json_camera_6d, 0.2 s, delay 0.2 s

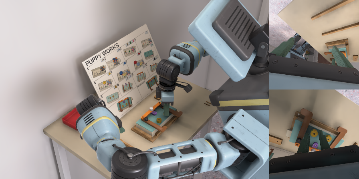R 133 87 1472, 2 78 62, -2 62 -78, 26. L -42 191 1284, 51 63 59, -14 -61 78, 110. Base. Camera 1068, -1 -78 -63
{"right": {"position": [0.133, 0.087, 1.472], "rotation": [1.000, -0.001, -0.030, -0.023, 0.623, -0.782], "gripper": 0.026}, "left": {"position": [-0.042, 0.191, 1.284], "rotation": [-0.848, 0.480, 0.224, -0.142, -0.613, 0.777], "gripper": 0.110}, "base": [0.000, 0.000, 0.000]}

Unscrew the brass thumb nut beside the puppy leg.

{"right": {"position": [0.128, 0.086, 1.464], "rotation": [0.635, 0.471, -0.612, -0.772, 0.410, -0.486], "gripper": 0.026}, "left": {"position": [-0.042, 0.192, 1.284], "rotation": [-0.848, 0.480, 0.224, -0.142, -0.613, 0.777], "gripper": 0.110}, "base": [0.000, 0.000, 0.000]}
